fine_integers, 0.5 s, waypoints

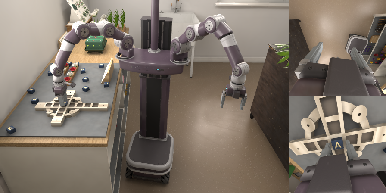R 404 -507 65, 0 0 -100, -98 -18 0, 50. L 398 503 160, 0 0 -100, 0 -100 0, 94. Base. Camera 1552 224 932, -82 -15 -55, -18 98 0
40397,-50728,6542,-24056,20144,35,4969,39824,50258,16021,31409,0,-38,9400,0,0,0

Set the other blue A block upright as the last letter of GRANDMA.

22883,-46580,8240,-19554,23399,1045,4969,39803,50284,16016,31407,0,-17,9400,-2,-1,0
